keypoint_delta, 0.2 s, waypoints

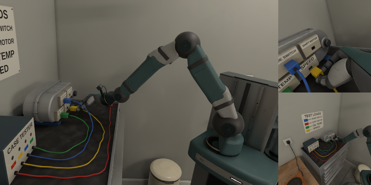R -262 407 854, -78 54 -32, -35 3 93, 5, tips 15 32 125, 16 61 126, 6 44 69. Base. Camera 448, 3 33 94, 100 -9 0

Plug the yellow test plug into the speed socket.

R493499499499500506502500495t500505499i501495499m500500500 B500500500
